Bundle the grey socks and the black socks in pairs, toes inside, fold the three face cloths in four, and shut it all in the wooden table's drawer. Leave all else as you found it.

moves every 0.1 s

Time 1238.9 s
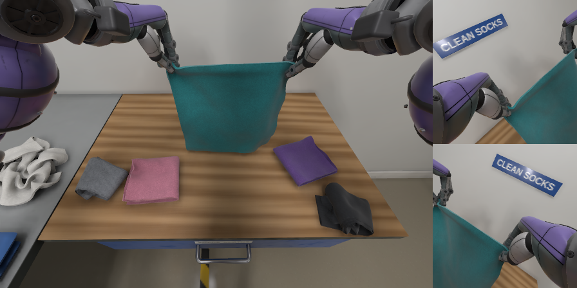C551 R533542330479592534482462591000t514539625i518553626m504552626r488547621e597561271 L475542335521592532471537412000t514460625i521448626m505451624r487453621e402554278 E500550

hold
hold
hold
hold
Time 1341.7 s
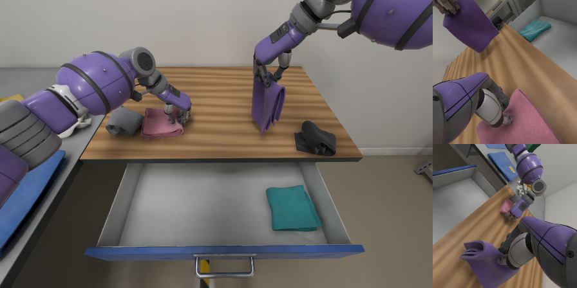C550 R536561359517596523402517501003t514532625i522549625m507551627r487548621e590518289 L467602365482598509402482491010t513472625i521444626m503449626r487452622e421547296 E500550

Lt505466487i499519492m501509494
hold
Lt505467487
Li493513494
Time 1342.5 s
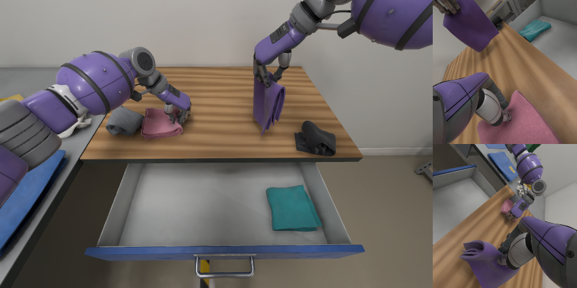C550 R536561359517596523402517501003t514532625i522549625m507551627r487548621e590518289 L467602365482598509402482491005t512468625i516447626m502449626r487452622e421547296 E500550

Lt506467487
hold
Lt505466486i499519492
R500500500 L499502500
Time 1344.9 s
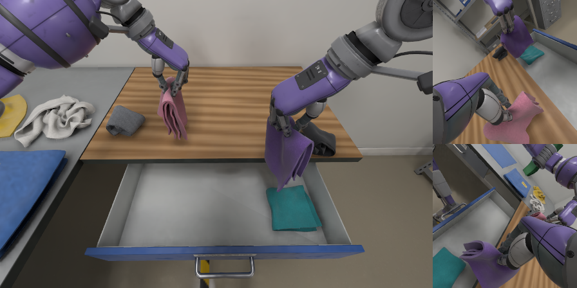C550 R537560315517597517402518497003t514532625i522549625m507551627r487548621e613516269 L470561351482598510402482496004t514468625i521449626m502451627r487453622e412529293 E500550

R500503487 L488498471
R500504487 L487498469499501500500
R500504488 L485498467
R501504489 L485499467499501500500
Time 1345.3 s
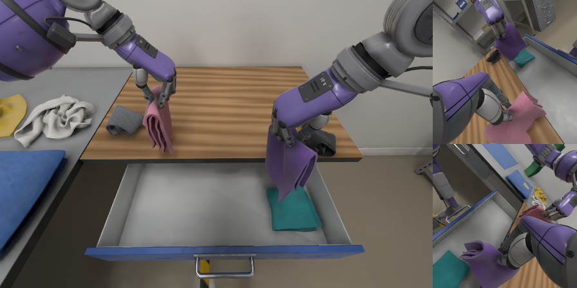C550 R537562309517597518402518497003t514532625i522549625m507551627r487548621e615517266 L464560337482598510402482497004t514468625i521449626m502451627r487453622e401530285 E500550

R501505490 L485499468499501499500
R500506491 L485499468
R501506492 L486499469499501500500
R501507493 L487500470499502500500e481495477
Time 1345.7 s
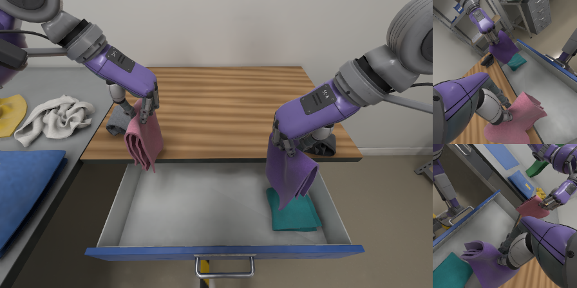C550 R538564305517597517402518497003t514532625i522549625m507551627r487548621e617518264 L458559323483598510402483498004t514468625i521449626m502451627r487453622e391531275 E500550

R502512493e504501495 L488503471e482496476
R503518493 L488506470
R503524494 L488510470
R503529494 L489513472
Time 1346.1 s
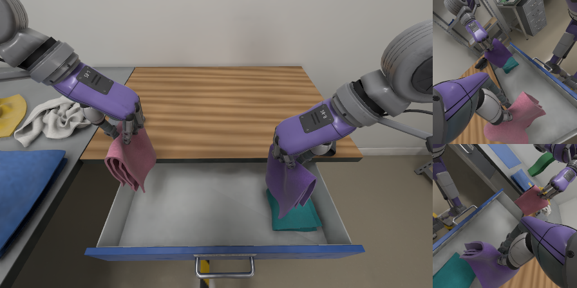C550 R538574300517597517402518499003t514532625i522549625m507551627r487548621e617522258 L453564310483598511402483501004t514468625i521449626m502451627r487453622e382532264 E500550

R503528496 L491515479500500500500
R503526498 L492518485
R503522498 L493520491
R502520498 L494523494
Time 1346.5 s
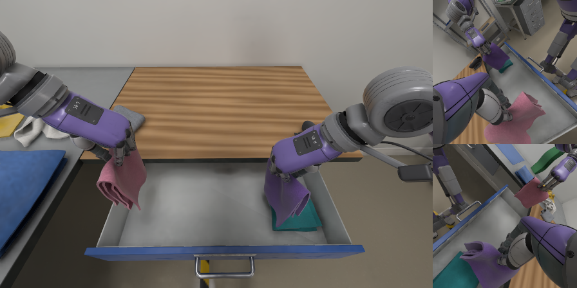C550 R540585299517597517402518499003t514532625i522549625m507551627r487548621e618526256 L449571303483598511402483501004t514468625i521449626m502451627r487453622e377533255 E500550

R501517499 L495526496
R502516499 L496529497
R502514499 L496529498
R501511499 L497527498
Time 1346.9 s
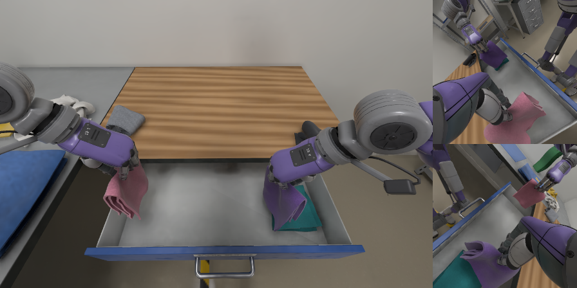C550 R540592298517597517402518499003t514532625i522549625m507551627r487548621e618529256 L447584301483598511401483501004t514468625i521449626m502451627r487453622e376535251 E500550

R501508500 L498523499
R500505500 L499516500
R500503500 L500508500
hold
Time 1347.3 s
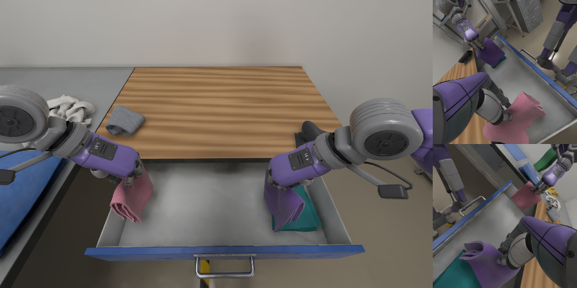C550 R540595298517597517402518499003t514532625i522549625m507551627r487548621e618530256 L446591301483598511401483501004t514468625i521449626m502451627r487453622e376537250 E500550

hold
hold
hold
hold
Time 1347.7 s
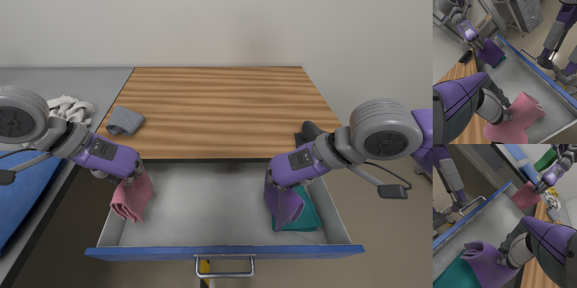C550 R540595298517597517402518499003t514532625i522549625m507551627r487548621e618530256 L446591301483598511401483501004t514468625i521449626m502451627r487453622e376537250 E500550

hold
hold
hold
hold
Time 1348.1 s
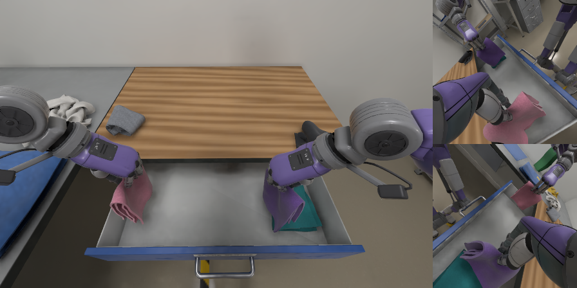C550 R540595298517597517402518499003t514532625i522549625m507551627r487548621e618530256 L446591301483598511401483501004t514468625i521449626m502451627r487453622e376537250 E500550

hold
L500501500
R500501500 L503502500
R501503500e500498500 L507504500
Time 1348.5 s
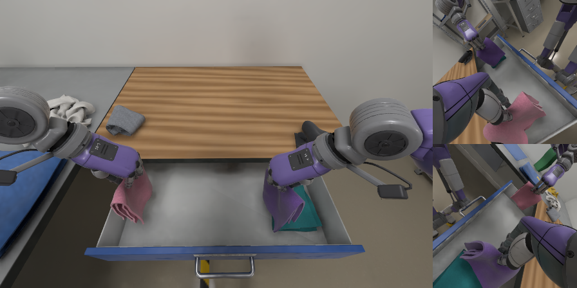C550 R540595298517597517402518499003t514532625i522549625m507551627r487548621e618530256 L447591301483598511401483501004t514468625i521449626m502451627r487453622e376537251 E500550

R501505500e501497500 L508508500
R501507500 L507512500
R500509500 L501516500e501501502
R501510500 L495518500e499499497
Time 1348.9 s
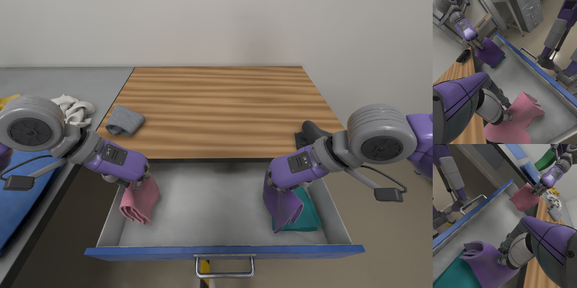C550 R541598298518597517402518499003t514532625i522549625m507551627r487548621e618530256 L449596301483598510402483501004t514468625i521449626m502451627r487453622e377539252 E500550

R500510499 L489515500
R500508500 L485511499
R500507500 L480507500
R499506500 L478506501
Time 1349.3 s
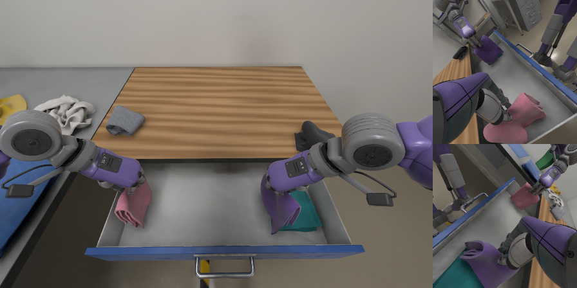C550 R541600300517597517402518497003t514532625i522549625m507551627r487548621e619529261 L443600301483598510401483499004t514468625i521449626m502451627r487453622e377536247 E500550

R497507500 L484507500
R495509500 L492509500
R490512500 L503512500
R485513500 L511515500
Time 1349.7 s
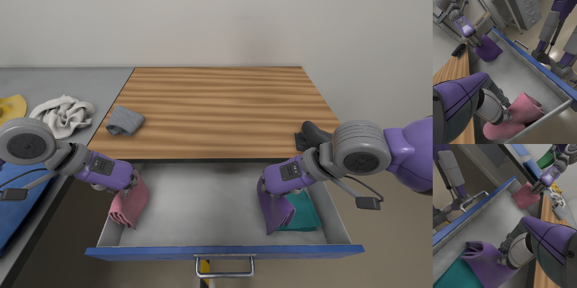C550 R539604300517597517402518497003t514532625i522549625m507551627r487548621e617531264 L440604301483598510401483499004t514468625i521449626m502451627r487453622e377536245 E500550

R483513500 L514515500
R483512500 L515512500
R482511500 L517510500
R482511500 L518510499
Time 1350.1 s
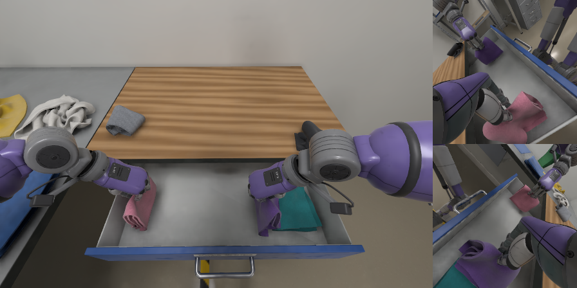C550 R531609300517597517402518497003t514532625i522549625m507551627r487548621e612535271 L446610301483598510402483499004t514468625i521449626m502451627r487453622e379541250 E500550

R483511500 L518510500
R484511500 L517510500
R484512499 L516512499
R485513500 L515513499
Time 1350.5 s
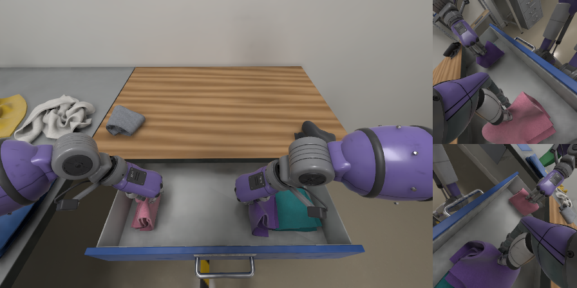C550 R524615300517597517402518497003t514532625i522549625m507551627r487548621e607539277 L454615301483598510402483499004t514468625i521449626m502451627r487453622e382546255 E500550

R485514500 L515514500
R486515500 L515515500
R486515500 L514515500
R487515500 L513515500
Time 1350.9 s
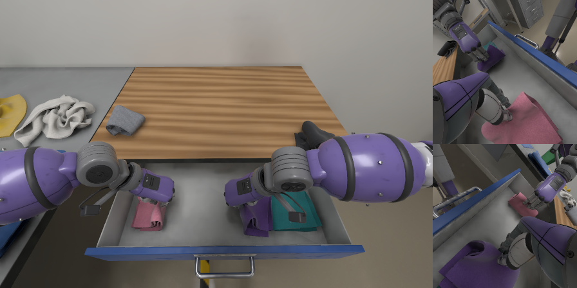C550 R518621300517597517402518497003t514532625i522549625m507551627r487548621e601545281 L460621301483598510402483499004t514468625i521449626m502451627r487453622e386551259 E500550

R488514500e489509507 L511515500e508508508
R490513500e490507506 L509513500
R493511499e493507504 L508510500
R495508499 L505507499
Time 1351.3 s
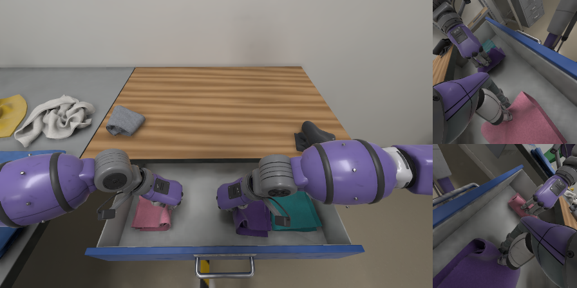C550 R513627300517597517402518497003t514532625i522549625m507551627r487548621e597549284 L465627301483598510402483499004t514468625i521449626m502451627r487453622e389555261 E500550

L503504499
hold
hold
hold
R498502500 L501502500
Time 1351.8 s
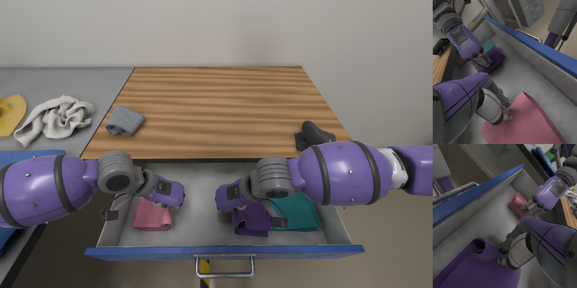C550 R512630298518597517402518499003t514532625i522549625m507551627r487548621e595551281 L465630300483598511402483501004t514468625i521449626m502451627r487453622e388558263 E500550

R496505500 L503505500
R494508500 L504507500
R493509500 L504509500
R493511500 L504511500
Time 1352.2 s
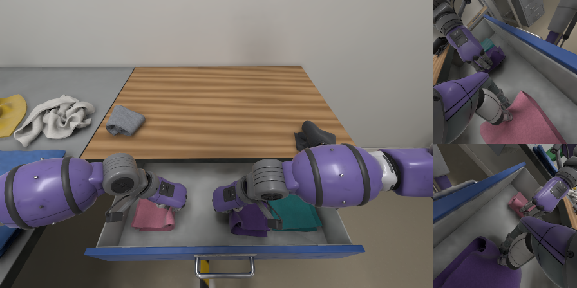C550 R510633298518597517402518499003t514532625i522549625m507551627r487548621e593554281 L466633300483598511402483501004t514468625i521449626m502451627r487453622e389560263 E500550

R495511500 L504511500
R497510500 L503510500
R498507500 L501507500
R499504500 L500505500
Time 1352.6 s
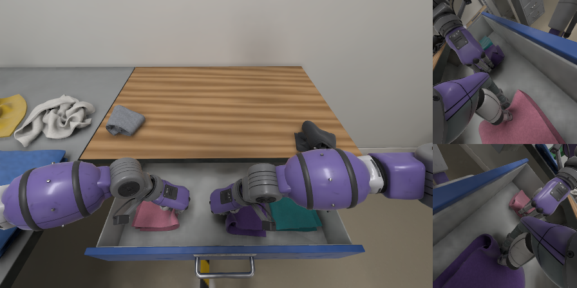C550 R508637299518597517402518499003t514532625i522549625m507551627r487548621e591556282 L468636300483598511402483501004t514468625i521449626m502451627r487453622e391562264 E500550

hold
hold
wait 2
R500502500t504531488i497485493m498489494r500501501 L500501500t504468488i498517493m503508495r500498500
R498502500t502516494i499499498m497500497r500509501 L501501500t502483494i499502498m502498497r500492500
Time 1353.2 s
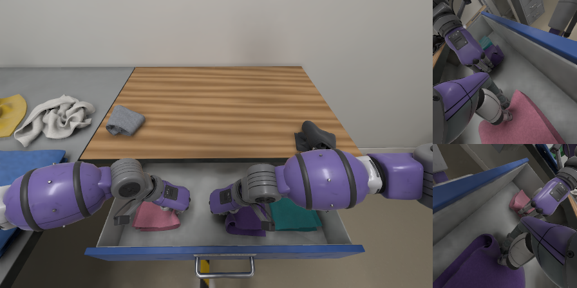C550 R508637299518597517402518499004t514532625i522550625m506551627r487548622e590557282 L468637300483598511402483501004t514468625i521448626m503450627r487452622e391562264 E500550

R497501499t501499499i500514501m498514499r500516501 L502501501t501501498i500488499m500485499r499482500
R497500500t501492499i500518500m499514499r500518500 L503501501t501507499i500483499m501483499r500485500
R497500500t502490500i499518499m500515499r501513499 L503501501t501509499i500489497m502484499
R498500500t501491500i498511499m500508500r500508499 L503500500t501508500i500489499m501492500r501493500
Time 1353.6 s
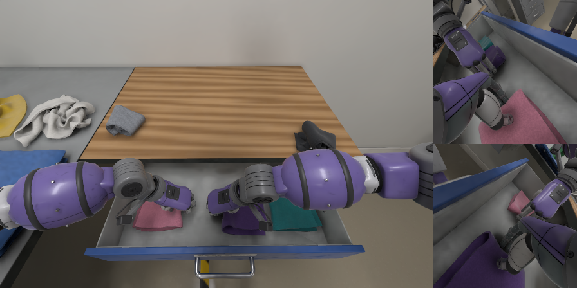C550 R506637299518597517402518499029t515525624i521570625m504568625r488568622e589557282 L469637300483598511402483501027t515474624i521434624m504431625r487435622e392563264 E500550

R498500500t501494500i499503500m500503500 L503500500t500506500i500496500m500498500
R497500500i500498500r500501500 L503500500i500498501r500496500
R497500500 L502500500m500501500
R497500500t501500501 L502499500
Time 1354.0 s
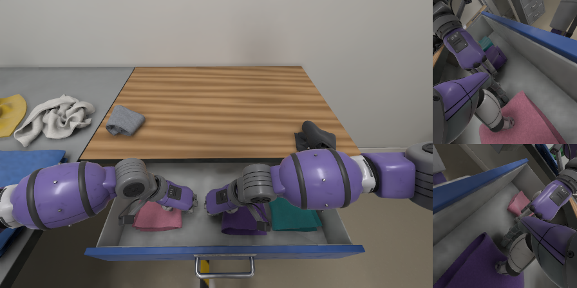C550 R505637299518597517402518499034t515520624i521569625m504569625r488570621e589557283 L470637300483598511402483501034t515479624i521430625m504431625r487430622e392563265 E500550

L502499500t501499500
R499500500t500503500
L501500500t501498500
R500499500t500504500 L501499500t500497500
R500494500 L501495500
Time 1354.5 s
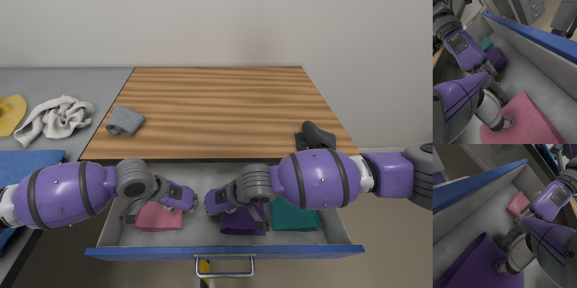C550 R505637299518597517402518499032t515522624i521569625m504569625r488570621e588558283 L471636300483598511402483501032t515478624i521430625m504431625r487430622e393563265 E500550

R500489500t500503500 L500489500t500497501
R500483500 L499483500
R501478500t499500500 L499479500
R502476500500501501500e507485501 L500476500500499499500t500500499
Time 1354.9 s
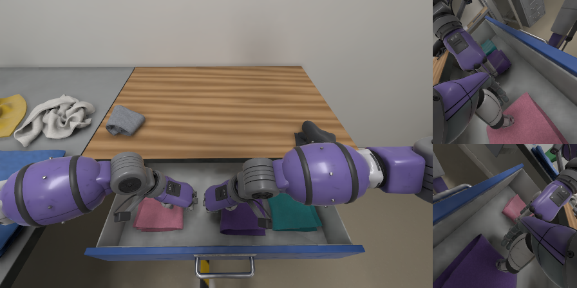C550 R505630298518597517402518499029t515525625i521569625m504569625r488570621e590554284 L471630300483598511401483501030t515475625i521430625m504431625r487430622e391561265 E500550

R503473501500502503500e509483500 L498473501500499498500t500501499
R505473502499503504500 L495473500500498497500
R508474502498503504500 L493474501500497496500
R512474503499503505500 L491474502500497495500
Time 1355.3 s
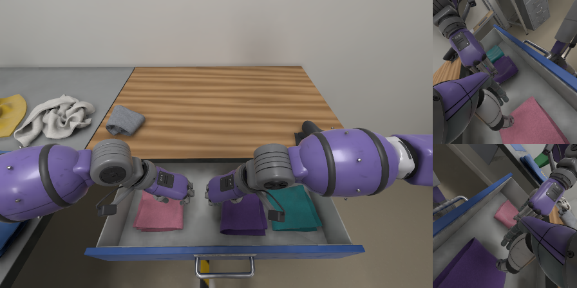C550 R507618299513598515401513503029t515525625i521569625m504569625r488570621e595547282 L469618301487599511401487498030t515476624i521430625m504431625r487430622e387555263 E500550

R514474504499504505500 L488474503500497495500
R515477503499504504500 L487477503500497495500
R514480504499503504500 L488480503500498496500
R512485503499502503500 L490485502500498497500
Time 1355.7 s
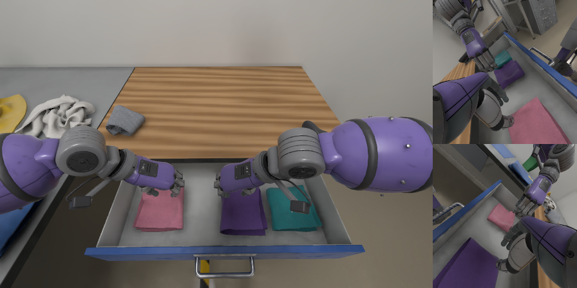C550 R513608300507599514400506508029t515525625i521569625m504569625r488570621e604541276 L464608302494599511400494494031t515476624i521430625m504431625r487430622e382548258 E500550

R510489503499502502500 L492489502500498498500
L495495501
R501499500
R500500500 L500500500
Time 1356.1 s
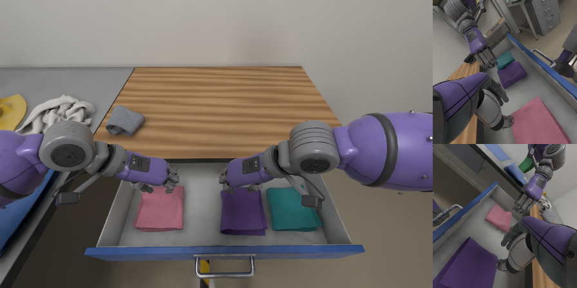C550 R516605301505599513401504510029t515525625i521569625m504569625r488570621e606540273 L462605302495599510400496492031t515476624i521430625m504431625r487430622e380546256 E500550

hold
R501499500t500497500i500502500m500502500r500503500 Lt500503500i500497500m500496500r500496500
R505497501t500492500i500508500m500508500r500508500 L499497500500500499500t500509500i500491500m500491500r500491500
R511493502500500501500t500487500i500513500m500513500r500513500 L498494501t500514500i500486500m500486500r500487500
R518489502500501502500t500484500i500516500m500516500r500515500 L496490502501500499500t500517500i500484500m500484500r500485500
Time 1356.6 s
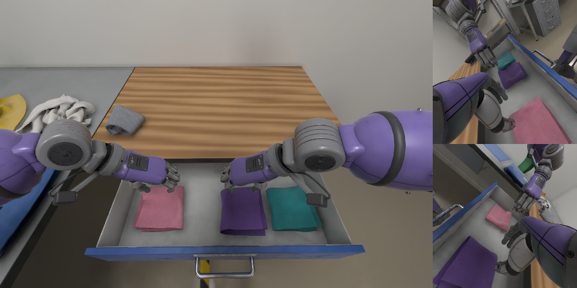C550 R518603301505599513401503510045t515517625i521577625m504577625r488578621e608538271 L462603302496599510400497492048t515484624i521421625m504422625r487421622e380546255 E500550

R523487503500501502500t500482500i500517500m500517500r500517500 L495487503501499498500t500518500i500483500m500483500r500483500
R527484505500501502500t500482500i500517500m500517500r500515500 L493485505501499498500t500518500i500483500m500483500r500485500e496488496
R529483506500501502500t501482498i500513500m500517499r500514500 L491484507501499498500t500517499i500484499m500483500r500483500
R530484507500501502500i500508500m500512500r500513500 L490485509501499498500
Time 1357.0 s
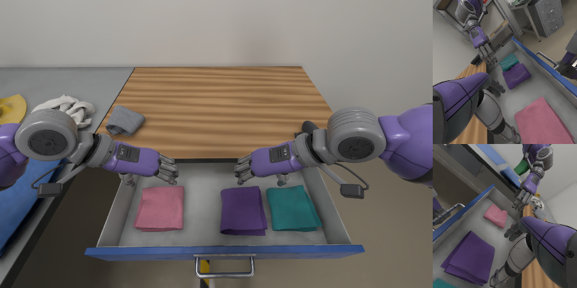C550 R529596303501599513401500511090t515494625i521599625m504600625r488598622e616534260 L459597305499599512400500491094t515508624i521398625m504399626r487400622e378541253 E500550

R530484507500501502500i500506499m500507500 L489486510501499497500
R529484508500501502500i500504499 L488486511
R528486509500500502500 L488487511501499498500
R528488510500500502500 L487488513501499498500
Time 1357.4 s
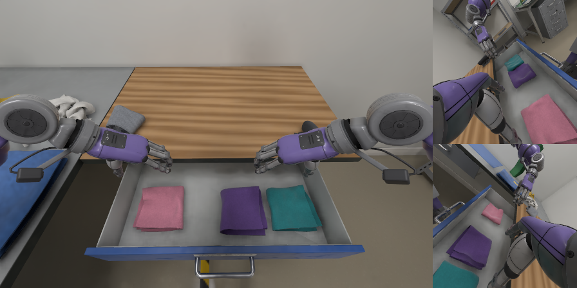C550 R542590306498599514401496512096t515488623i521605624m504606625r488607622e620531250 L454591309503599513401504490096t515512623i521396625m504394625r487394622e377539251 E500550

R528489509500501502500 L486488513501499497500
R527489509501502502500 L486490514501499498500
R527491510502502502500 L486491515502499499500
R526492511502501501500 L485491516502499499500
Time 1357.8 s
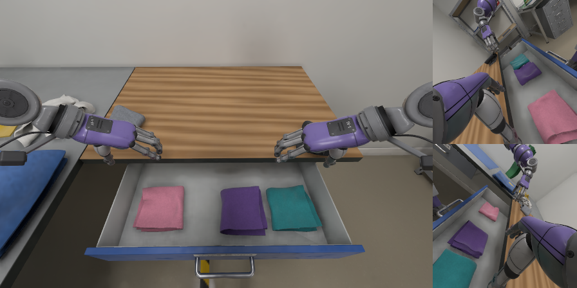C550 R554585310495599516401492514096t516488623i521606624m504606625r488607622e622530243 L448586316506599516401507489096t515512623i521396625m504394625r487394622e376537250 E500550

R526492512502502501500 L483492518503499499500
R524491513502502501500 L482492521503499499500
R524492513502502501500 L481493523502499499500
R525492515503502501500 L480493525502499499500
